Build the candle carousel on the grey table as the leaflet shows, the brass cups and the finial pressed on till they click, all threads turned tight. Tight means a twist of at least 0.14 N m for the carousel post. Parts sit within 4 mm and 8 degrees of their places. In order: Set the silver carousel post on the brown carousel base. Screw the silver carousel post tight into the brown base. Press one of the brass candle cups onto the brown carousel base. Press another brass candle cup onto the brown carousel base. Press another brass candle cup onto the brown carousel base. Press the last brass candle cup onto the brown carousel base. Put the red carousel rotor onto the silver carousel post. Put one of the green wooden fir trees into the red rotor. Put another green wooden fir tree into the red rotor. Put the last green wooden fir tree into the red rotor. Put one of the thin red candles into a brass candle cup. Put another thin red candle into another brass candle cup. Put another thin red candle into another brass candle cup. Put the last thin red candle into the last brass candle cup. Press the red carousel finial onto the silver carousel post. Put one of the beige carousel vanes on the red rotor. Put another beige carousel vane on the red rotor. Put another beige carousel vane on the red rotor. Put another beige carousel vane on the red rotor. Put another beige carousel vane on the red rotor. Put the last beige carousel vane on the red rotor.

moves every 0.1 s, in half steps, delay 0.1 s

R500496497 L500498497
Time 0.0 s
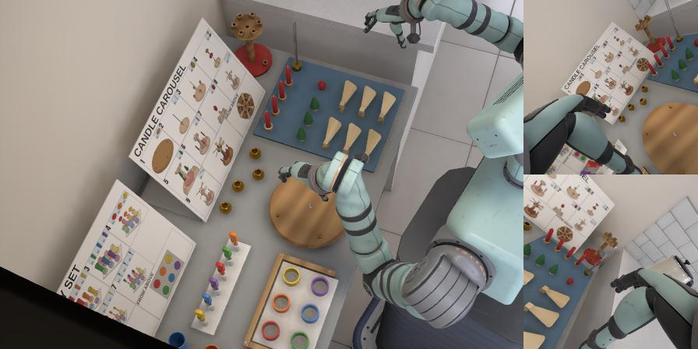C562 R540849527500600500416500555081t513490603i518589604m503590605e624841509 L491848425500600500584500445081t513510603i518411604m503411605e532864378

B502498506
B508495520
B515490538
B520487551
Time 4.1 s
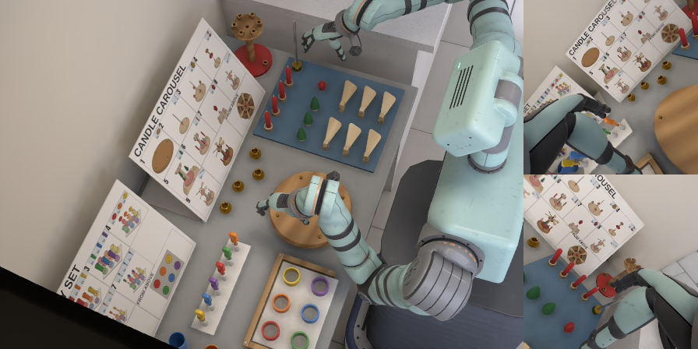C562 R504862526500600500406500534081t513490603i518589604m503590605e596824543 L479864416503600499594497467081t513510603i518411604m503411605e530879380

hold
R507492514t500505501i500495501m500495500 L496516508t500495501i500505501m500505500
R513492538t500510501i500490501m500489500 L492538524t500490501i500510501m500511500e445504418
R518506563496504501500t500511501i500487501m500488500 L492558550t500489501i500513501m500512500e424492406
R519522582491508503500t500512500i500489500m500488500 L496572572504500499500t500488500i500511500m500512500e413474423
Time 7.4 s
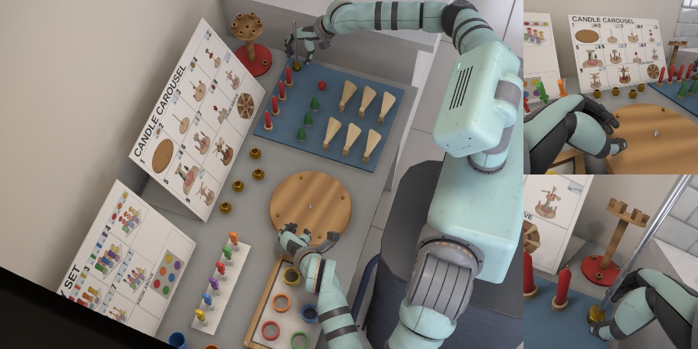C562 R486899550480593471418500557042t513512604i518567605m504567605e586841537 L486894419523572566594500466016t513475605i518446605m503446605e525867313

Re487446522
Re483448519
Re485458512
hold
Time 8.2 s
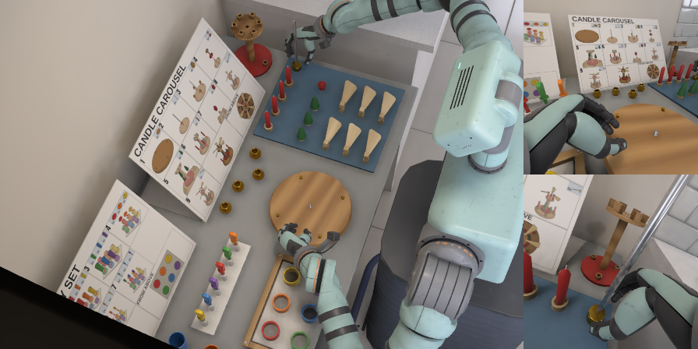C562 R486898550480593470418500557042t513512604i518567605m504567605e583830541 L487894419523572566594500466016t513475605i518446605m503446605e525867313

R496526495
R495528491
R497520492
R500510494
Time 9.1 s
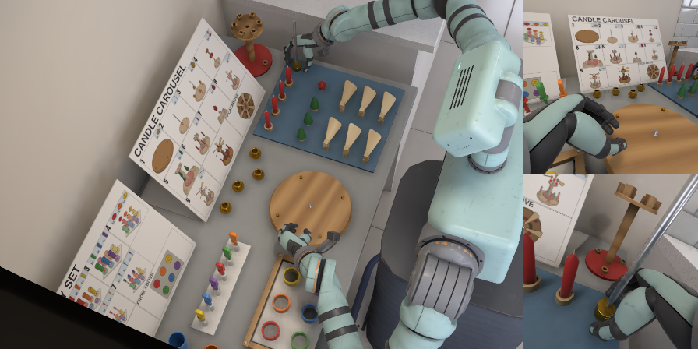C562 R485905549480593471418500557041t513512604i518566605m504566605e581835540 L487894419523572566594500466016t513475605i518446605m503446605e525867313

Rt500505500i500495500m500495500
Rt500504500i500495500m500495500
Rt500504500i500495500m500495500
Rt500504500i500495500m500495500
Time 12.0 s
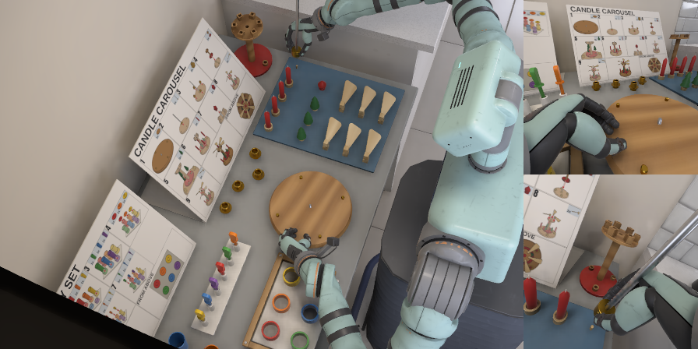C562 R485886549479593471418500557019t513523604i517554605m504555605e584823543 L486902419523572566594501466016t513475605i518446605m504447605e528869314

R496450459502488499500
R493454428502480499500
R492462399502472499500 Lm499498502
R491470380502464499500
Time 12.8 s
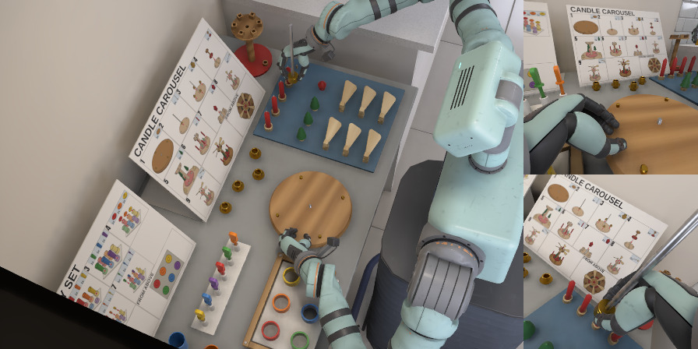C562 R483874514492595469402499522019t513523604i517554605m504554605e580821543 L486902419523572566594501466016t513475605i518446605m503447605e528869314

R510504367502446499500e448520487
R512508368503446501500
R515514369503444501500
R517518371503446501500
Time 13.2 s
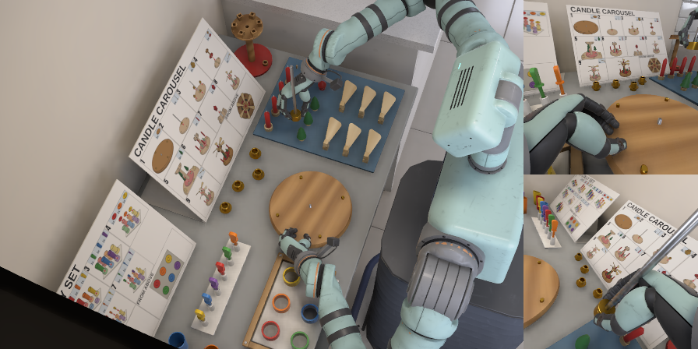C562 R486876483506596471403499476019t513523604i517554605m504554605e566828539 L486902419523572566594501466016t513475605i518446605m503447605e528869314

R520522372503450501500 Lm499497502
R523528375501452502500
R523534381501458502500
R523542392501464502500
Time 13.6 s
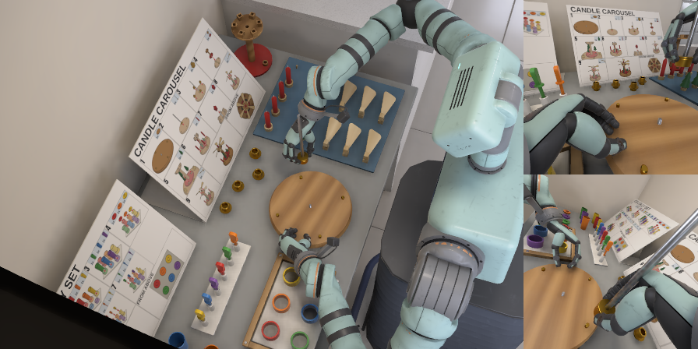C562 R490881459514596476416499446019t513523604i517554605m504554605e556834532 L486902419523572566594501466016t513475605i518446605m503447605e528869314

R517550417501472502500t501526490m500491497
R512552445501480502500
R507544472 Lm500497502
R503532490498496501500
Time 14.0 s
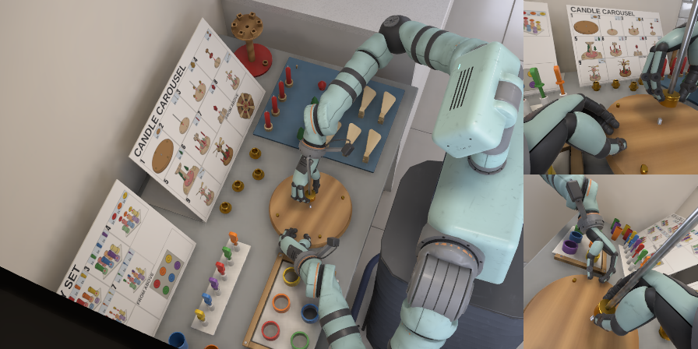C562 R494894440518597481431499428019t512523604i517554605m503555605e547845521 L486902419523572566594501466016t513475605i518446605m503447605e528869314

R502516499
Lm499496502
hold
hold
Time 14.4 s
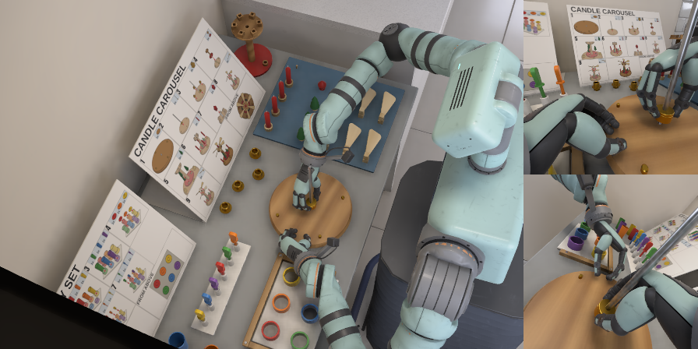C562 R494897439518596481432498427019t512523604i517554605m503555605e548847520 L486902419523572566594501466016t513475605i518446605m504447605e528869314

hold
R500498500
R501498502 Lm498496501
hold
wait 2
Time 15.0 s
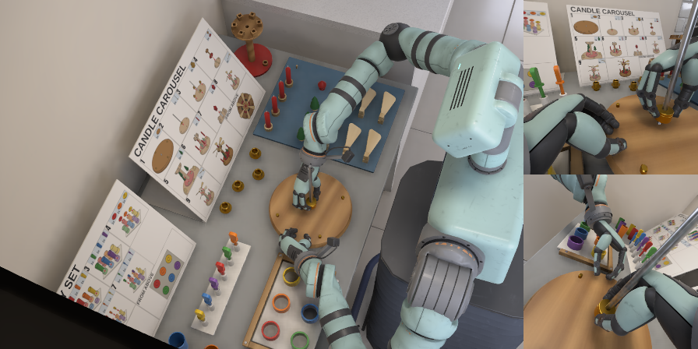C562 R494897439518596481432498427019t512523604i517554605m503555605e548847521 L486902419523572566594501466016t513475605i518446605m503446605e528869314

R498498501
R497500503
hold
R500498500 Lm499496502
hold
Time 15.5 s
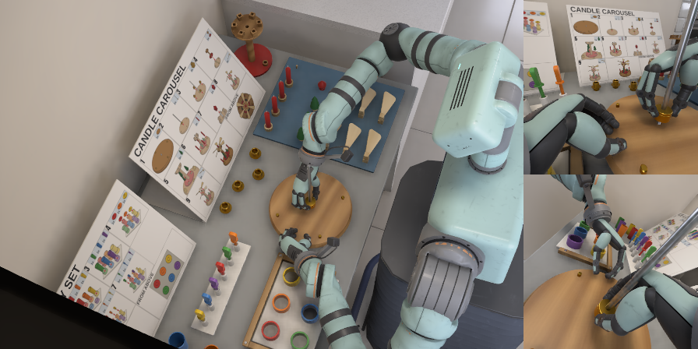C562 R493898440518596481432498427019t512523604i517554605m503555605e548847520 L486902419523572566594501466016t513475605i518446605m503446605e528869314

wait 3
R499498498
R499502498
R501504497
R502504499
R500506500 Lm500496503
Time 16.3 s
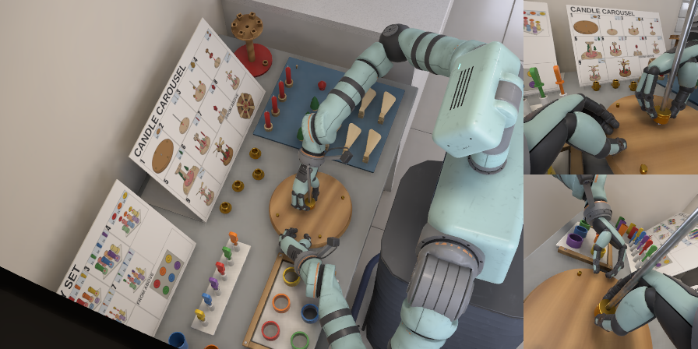C562 R493899440518596481432498427019t512523604i517554605m503555605e548847520 L486902419523572566594501466016t513475605i518446605m503446605e528869314

R500506500
R502504499
Lm499496502
R500498500
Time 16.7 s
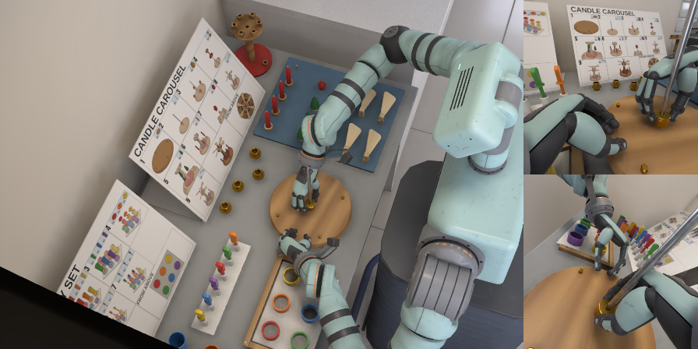C562 R493901440518596481432498427019t512523604i517554605m503555605e548848520 L486902419523572566594501466016t513475605i518446605m504447606e528869314

L502504499
hold
R500498500500504500500t503524491i500484494
R500498500500524500500t502521493i500486495m501492497
R502500499502550499500t502519494i500488496m501493498 Lm498496501
R504500499502572499500t501517495i500489497m501494498e552560484
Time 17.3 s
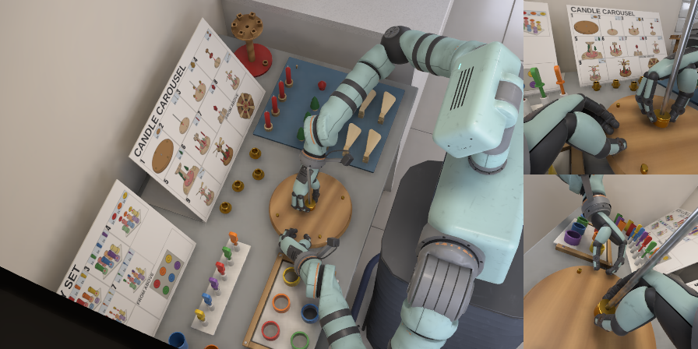C562 R493901440516596479423499437019t512523604i518554605m503555605e551851520 L486902419523572566594501466016t513475605i518446605m504446606e528869314

R504500499500588500500t501516495i500490497m500494498
R504500501501596502500
R504500499501598502500t502515496i499491497
R502500499501598502500t502514496
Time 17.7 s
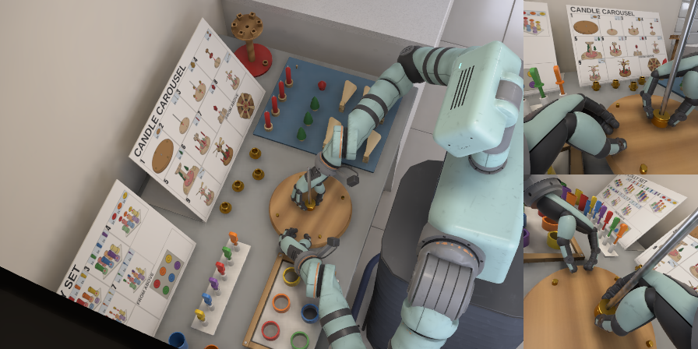C562 R493901440502596474401499488019t512523604i519554605m503555606e561864513 L487902419523572566594501466017t513475605i518446605m503446605e528869314

R502500499501598502500m501494498 Lm499497502
R504500499503598501500i499492497m501495498
R504498499502596499500e530544341
R503498497502580499500t502515496
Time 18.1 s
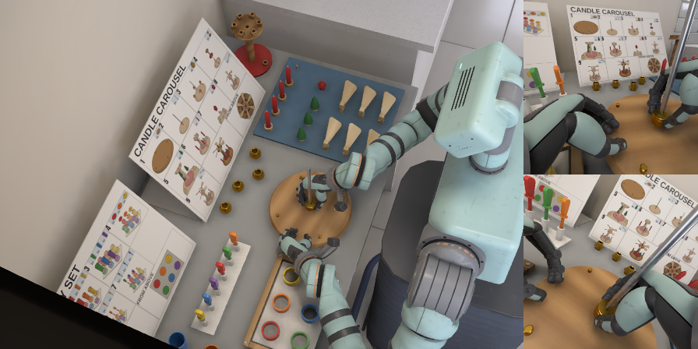C562 R493901440482596480424499565020t512522604i519554605m504555605e572883477 L487902419523572566594501466017t513475605i518446605m503446605e528869314

R504500499502558499500t502511497i499494498m500497499e504504409
R502500499502534499500t501504500i500498500m500499500
R502498499501512502500t500499500i500501500m500501500e490498497
R503500503494476508500t500499500i500501500e491498575 Lm499497501
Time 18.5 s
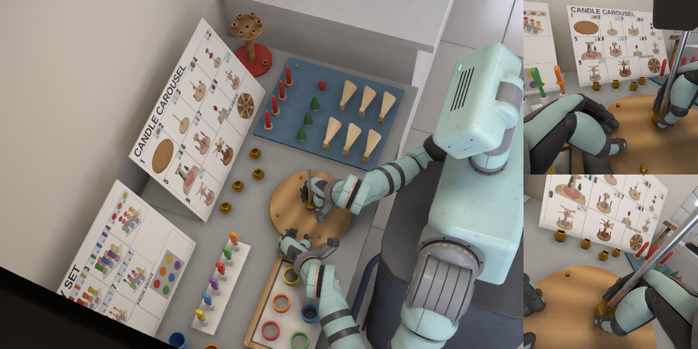C562 R493901440476596488452499588021t512522604i518555605m504555605e573884465 L486902419523571566594501466017t513475605i518446605m503446605e528869314

R502502506488442513500t500498500i500501500m500501500
R500500506488414508500t500497500i500502500m500502500 Lm499498501
R497498503494394502500t500496500i500504500m500504500
R496496501497384499500t500496500
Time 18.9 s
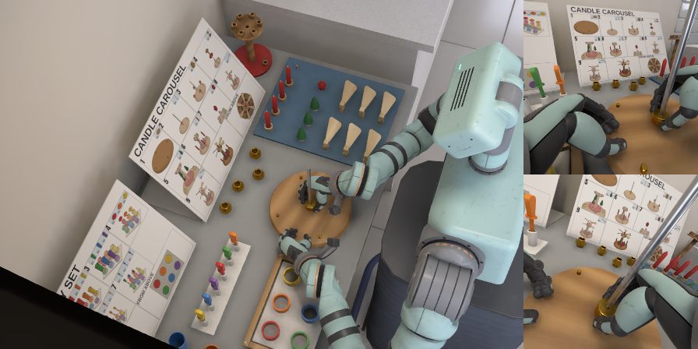C562 R493902440480594471417499556026t512519605i519557605m503558606e568876499 L486902419523572566594501466017t513475605i518446605m503446605e528869314

R498496501499382496500t500499500m500503500
R498496501499382496500i499501500
R497494499497384497500
R494494502496392499500i500501500
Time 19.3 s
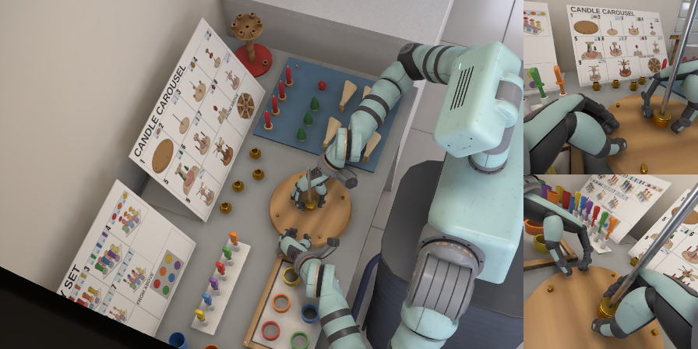C562 R493902439507594467402501482031t512517605i518560605m504560605e557857518 L486902419523572566594501466016t513475605i518446605m504446605e528869314

R491494503496398499500
R491494499497396499500m500502501
R495494491497390499500 Lm499497502
R500494489497384499500
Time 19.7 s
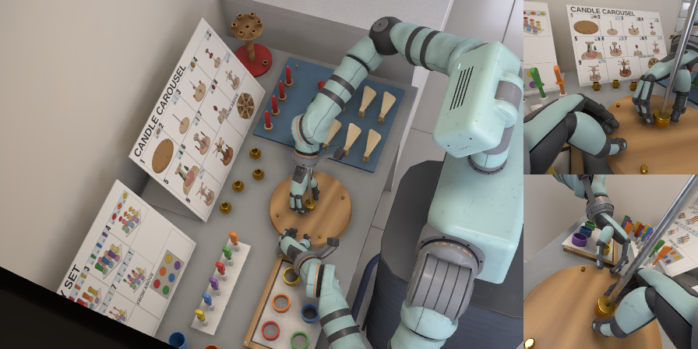C562 R493902440532594485453502412031t512517605i518561605m504561605e536840514 L486902419523572566594501466016t513475605i518446605m504447605e528869314

R503494490497384499500m500502500
R503494490497384499500m500501500
R503494490500382500500m500499500
R504496492500382500500
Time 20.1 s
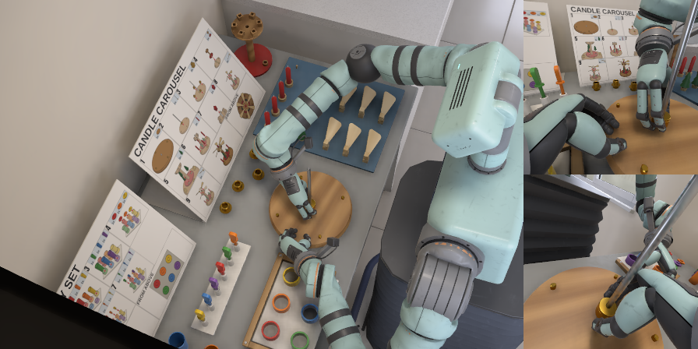C562 R493902440533593513537500407032t512517605i518561605m504562606e522839491 L486902419523572566594501466016t513475605i518446605m504447605e528869314

R506496494500384500500
R507494495501384502500i499500500
R508494497503382501500e488482424
R506496500502384499500e492482448
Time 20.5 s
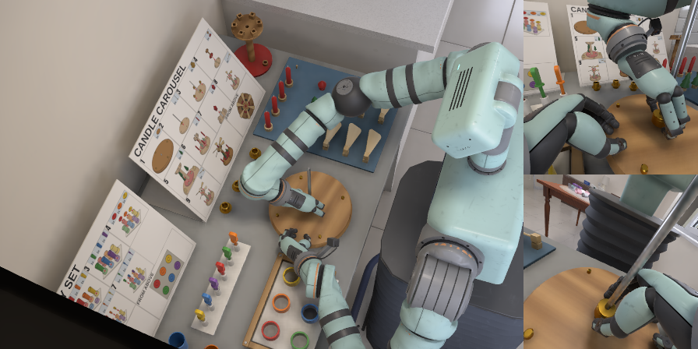C562 R493901440514594532591500458032t512517605i518561605m504561606e518837474 L486902419523572566594501466016t513475605i518446605m504446605e528869314

R506498500500384500500t500502500i500499500m500498500
R508498499500396500500t500506500i500495500m500494500e495492493
R505502502502414499500m500500501e496490501 Lm498494503
R497510510501444496500t498504500i500499500 Lm498492504
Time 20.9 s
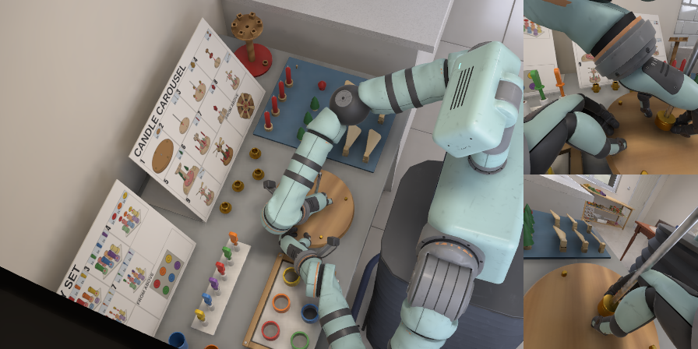C562 R494899439483593533591502541027t514521605i518561606m504560605e516832468 L486900419523571567594502466014t513475605i518446605m504452602e527869314

R499500503499498498500t499505500m500501500 L499500503500500500500m497489506
R501500504497498497500 Lm497488506
Rt499504500m500501501 Lm497487506
R501500502t499505500 Lm498487505
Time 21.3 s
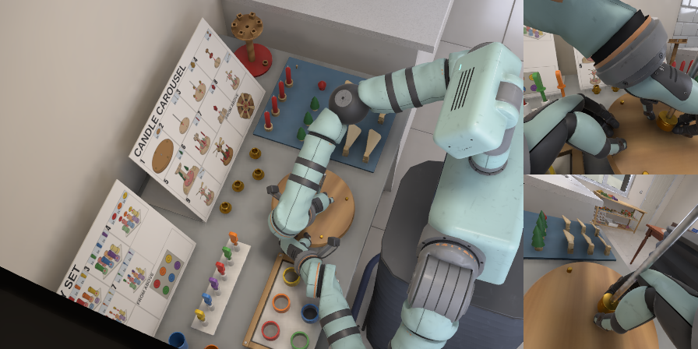C562 R494899439482592534591503540026t514524605i518563606m503562605e516832468 L486899419522571567594502466014t513475605i518446605m503451604e528869314

L500504500m498486505
R501498502500504500500t499489499i500499499 Lm498485505
R501496502500508500500t499483499i500502499m500504501 Lm498484505
R501496502499512498500t499486499 Lm498484505
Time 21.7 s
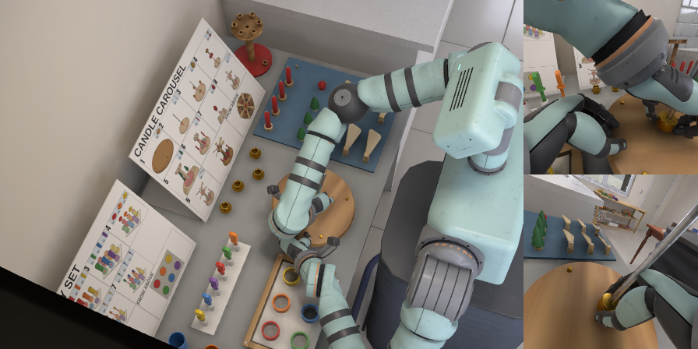C562 R494899439481592534592504540025t513525605i518563606m504562605e516832469 L486899419523571567594502466015t513475605i518446605m503450604e528869314

R501498502497518497500t500494500m500503500 Lm499486504
R501498502497522497500t501500500
R501496504497524497500
R501496504499528498500t500501500i499497500m500499500 Lm500497501
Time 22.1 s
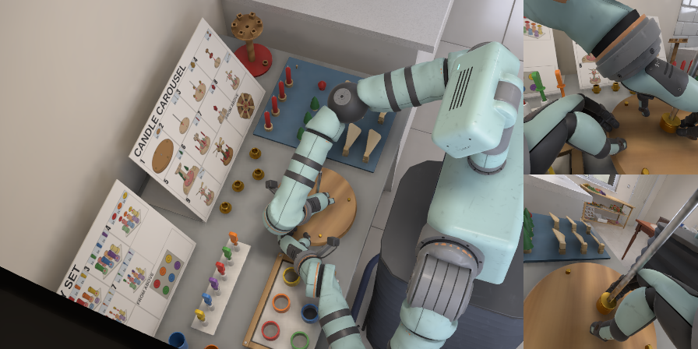C562 R494899439488593535597503526042t513513604i518568605m504567606e516832469 L486900419523571567594502466021t513475605i518446605m502436608e528869314

R503498503499530498500i499497500 Lm501504499
R503500503497530499500 Lm501510497
R503500503497532499500 Lm501510497
R501500504499532498500i501500500
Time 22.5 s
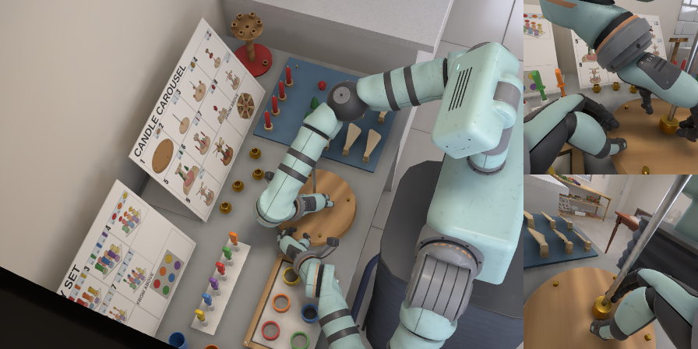C562 R494899440496593536600502506039t513513604i517565605m504566606e516832470 L486900419523571567594502466020t513475605i518446605m503439608e528869314

R501500502500532500500 Lm500503499
R501500502500532500500
R501502504499532498500
R501502504499532498500
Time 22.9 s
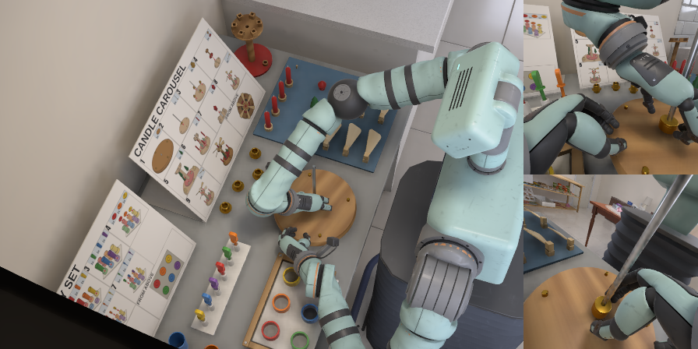C562 R494900440507593536598501478039t513513604i518565605m504566606e516833472 L486900419523571567594502466017t513475605i518446605m503446605e528869314

R501500504498532501500
R503500501498532501500
R503502501500534500500
R501502502500534500500
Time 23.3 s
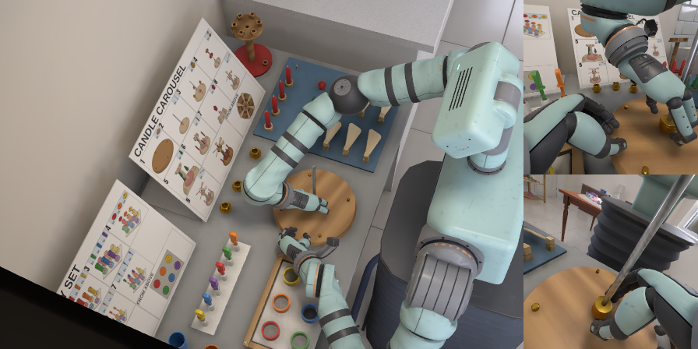C562 R494900440516593532589500455039t513513604i518565605m504566606e517834477 L486900419523571567594502466017t513475605i518446605m503446605e528869314

R501500502500534500500
R501498502500528500500
R503498501498514501500
hold
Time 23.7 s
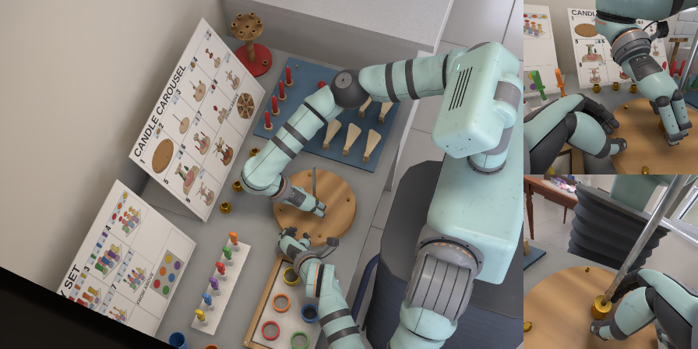C562 R494901440523593528577500436039t513513604i518565605m504566606e518835481 L486900419523571567594502466017t513475605i518446605m503446605e528869314

hold
hold
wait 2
R505498502
hold
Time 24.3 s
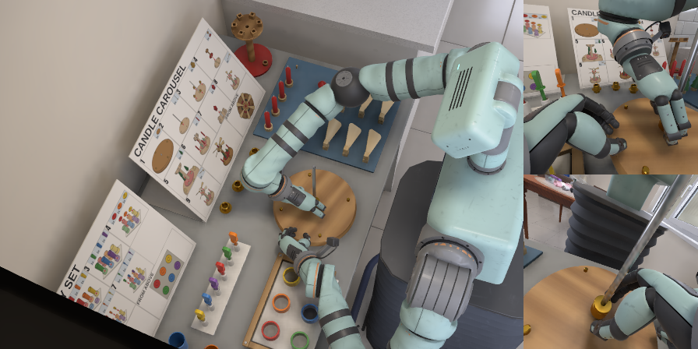C562 R494901440523593527577500436039t513513604i518565605m504566606e518835481 L486900419523571567594502466017t513475605i518446605m503446605e528869314

hold
R508496504t500501500i500499500m500498499
R513496506m500499499
R509498507t500506500i499496500m500498500
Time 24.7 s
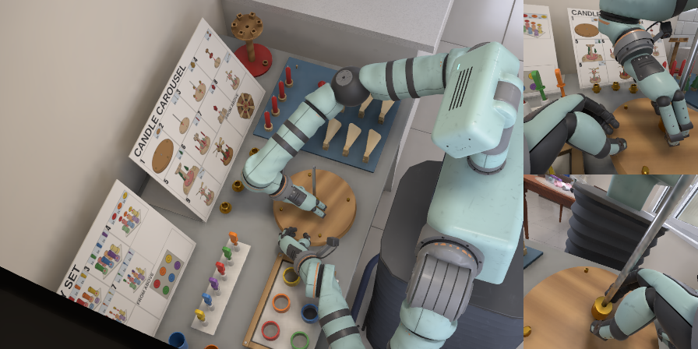C562 R495901440523593527577500436038t513514604i518564605m504565605e519835483 L486900419523571567594502466017t513475605i518446605m503446605e528869314

Rt500504500i500497500m500497500
Rt500504500i500497500m500498500
Rt500501500i500499500
Rt500504500i500496500m500496500
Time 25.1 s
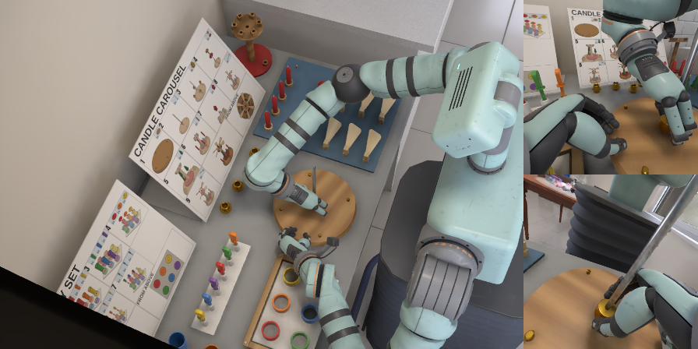C562 R496901441523593527577500436031t513518604i518561605m504562605e519835484 L486900419523571567594502466017t513475605i518446605m503446605e528869314

Ri500496500
Rt500504500i500496500m500496500
Rt500499500i500496500m500496500
Ri500495500m500496500
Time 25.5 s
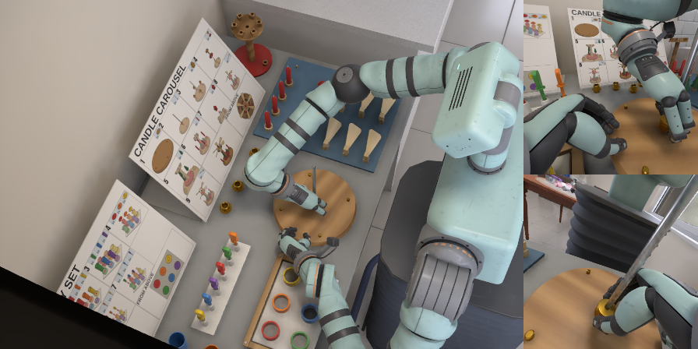C562 R496901441523593527577500436024t513520605i518557605m504558605e519835484 L486900419523571567594502466017t513475605i518446605m503446605e528869314

Ri500501500m500496500
Ri500501500m500495500
Rt500505499i500496499m500499499
R503498501t501510498i500492498m500498499
Rt501512497i499491497m500497498
Rt501509498i499494498m500497499 L505496502497500499500
Ri499494499 L510494505
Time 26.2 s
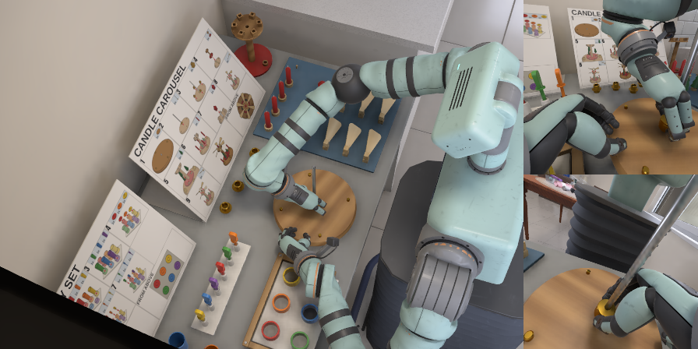C562 R496901441523593527577500436021t513521604i518554605m504555605e519835484 L486900419523571566594501466017t513475605i518446605m503446605e528869314

L515496507497500499500
Rt500509498 L517500507
L513502506
L508506504
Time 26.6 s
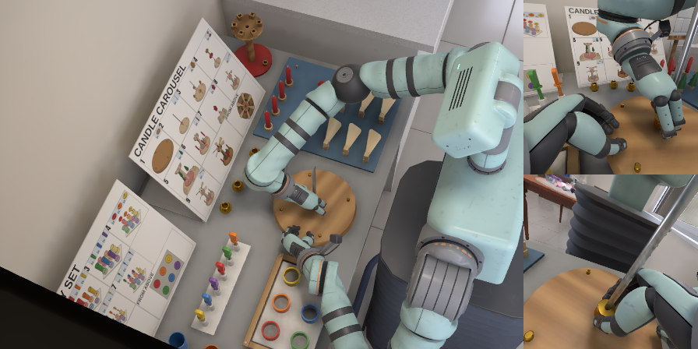C562 R496901441523593527577500436021t513521604i518554606m504555605e519835484 L489900420523572565594500466017t513475605i518446605m503446605e529870315

L503506501
L503504501
L503502501
hold
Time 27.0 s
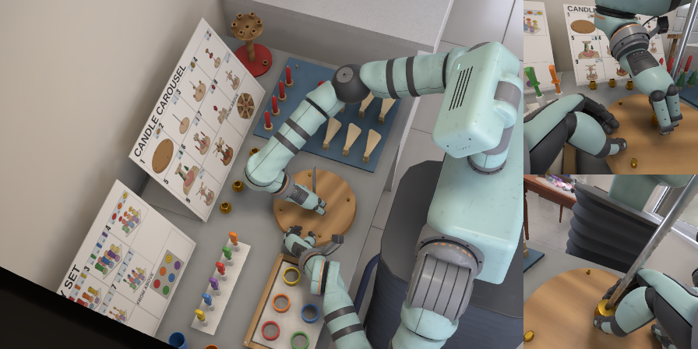C562 R496901441523593527577500436021t513521604i518554606m504555605e519835484 L489902421523572566594500466016t513475605i518446605m503446605e530871316

hold
R500496500501530502500 L502502499
R498496501503562501500 L502504499
R499498504500586500500
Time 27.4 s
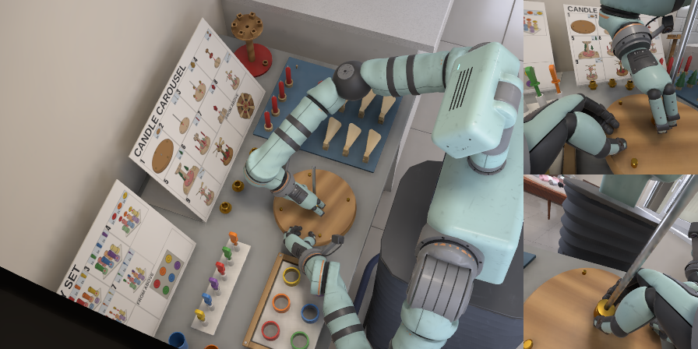C562 R496901441528593523560501420021t512521604i518554606m504555605e520835489 L489902421523572566594500466016t513475605i518446605m504446605e530871316

R499498504500602500500e545506601 L503506501
R498498507500608500500 Lm500500501
R500498506498610501500t502511497i500492497
R501498508499612503500t502513497m500497499
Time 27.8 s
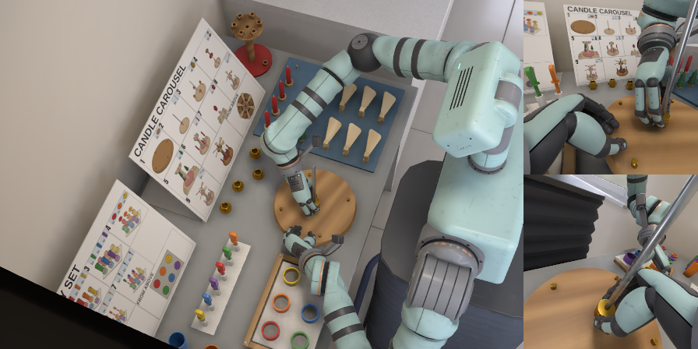C562 R496901441536593496485502401021t512521604i518554605m504555605e532836511 L489902421523572566594501466016t513475605i518446605m504447604e530871316

R501500508501610502500i500491497e550468575
R503498508500596500500m500496499e529456551
R506496504498580501500e536494536 Lm499499502
R507498502498578501500e568566525
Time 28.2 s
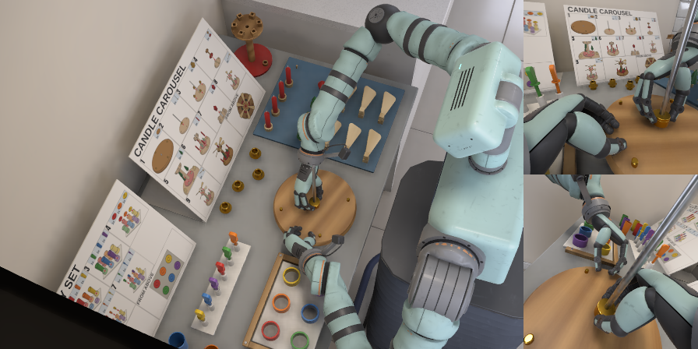C562 R496901441524593474423502436020t512522604i519554605m504556605e541832523 L489902421523572566594501466016t513475605i518446605m504447605e530871316

R507500502498592501500
R506498504501606502500 Lm498498502
R505498502501612504500 Lm498497502
R505498502501614504500
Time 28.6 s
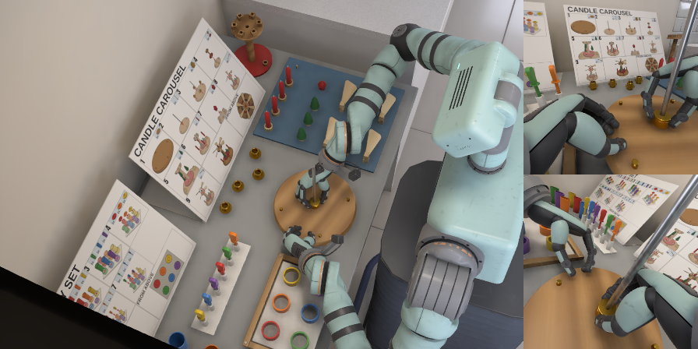C562 R496901441504593464400502495020t512523604i519554605m503556606e555850523 L489902421523572566594501466016t513475605i518446605m504448605e530871316

R504496501503614501500
R504496501503608501500 Lm499497502
R506496500503590501500
R506496500504566501500t502509498i499494498m500497499e530544381
